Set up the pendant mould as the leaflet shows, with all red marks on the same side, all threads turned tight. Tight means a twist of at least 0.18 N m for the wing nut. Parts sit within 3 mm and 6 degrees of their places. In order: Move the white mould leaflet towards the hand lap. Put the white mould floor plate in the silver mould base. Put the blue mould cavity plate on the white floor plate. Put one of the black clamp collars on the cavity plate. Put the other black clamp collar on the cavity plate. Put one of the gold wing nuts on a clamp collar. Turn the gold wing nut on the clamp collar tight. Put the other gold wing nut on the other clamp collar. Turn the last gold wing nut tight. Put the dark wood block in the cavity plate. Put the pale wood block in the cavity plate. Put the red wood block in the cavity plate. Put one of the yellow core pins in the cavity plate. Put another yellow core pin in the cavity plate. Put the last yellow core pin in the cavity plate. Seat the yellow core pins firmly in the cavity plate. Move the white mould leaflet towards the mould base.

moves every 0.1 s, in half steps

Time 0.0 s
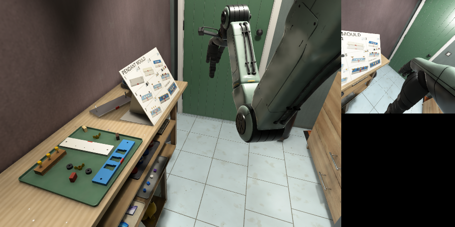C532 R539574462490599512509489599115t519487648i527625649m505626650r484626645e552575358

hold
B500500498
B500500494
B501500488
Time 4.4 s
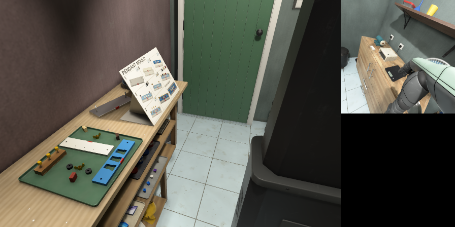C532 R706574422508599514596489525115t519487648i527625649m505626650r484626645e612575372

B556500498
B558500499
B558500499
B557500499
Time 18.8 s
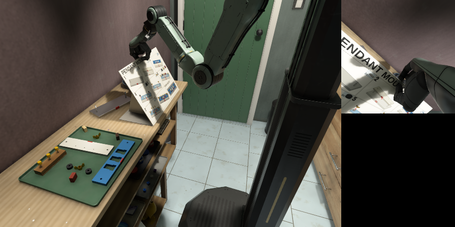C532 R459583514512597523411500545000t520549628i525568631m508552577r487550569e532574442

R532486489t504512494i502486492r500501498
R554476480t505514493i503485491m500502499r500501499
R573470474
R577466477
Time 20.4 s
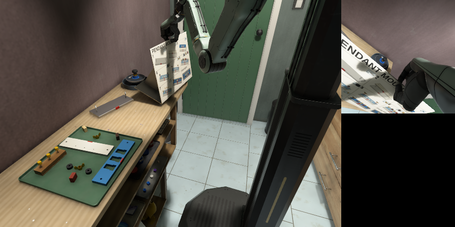C532 R499568552515597520418501557000t521549629i525566631m508554576r487551568e540568464

R534496592502498499500
R529498583502492499500
R524500572503484501500
R518506555503482501500
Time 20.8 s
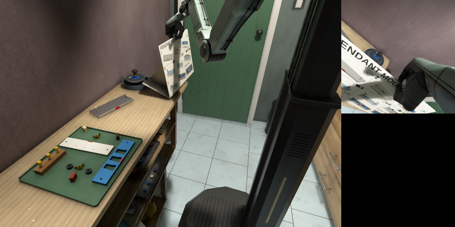C532 R505569570514597521414501550000t521549629i525566631m508554576r487551568e543561476

R512516536503486501500
R506526519503490501500t505516491i503486491
R500526506
R487522504
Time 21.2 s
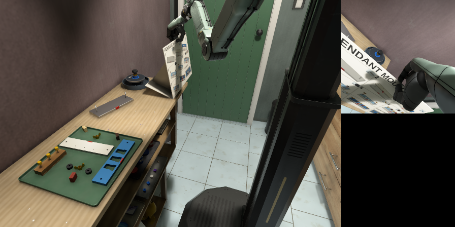C532 R506574574512597523411500545000t522549629i525566631m508554576r487551568e545559478

R467514509
R452516514
R441520519
R437524521
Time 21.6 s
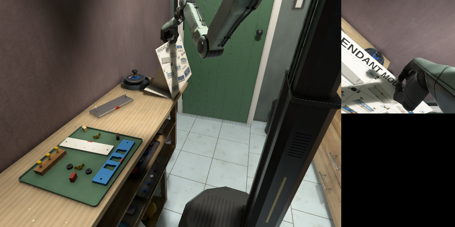C532 R495577578512597523411501545000t522549629i525567631m508554576r487551568e540557480

R439526518
R446526516
R456522512
R471516507t503508496i501491495
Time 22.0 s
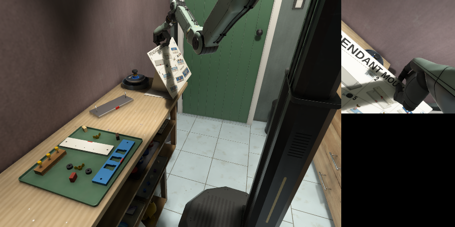C532 R484582581513597522411501545000t521549628i525568632m508554576r487551568e534553483

R486506502t501500500i500499500
Rt500499500i500500499
hold
Rt500499500i500500499
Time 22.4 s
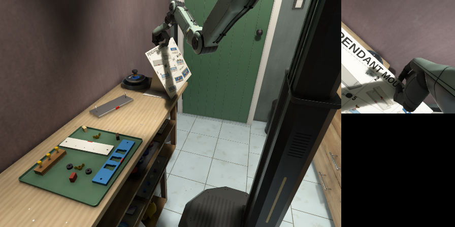C532 R483583582512597523411500545000t521548628i525570632m508554576r487551568e534553483

Ri500501499
Rt501495500i500505499m500500501r500500501
Rt501489500i499508499m500499506r500498505
Rt502486501i499509499m500498509r500499506
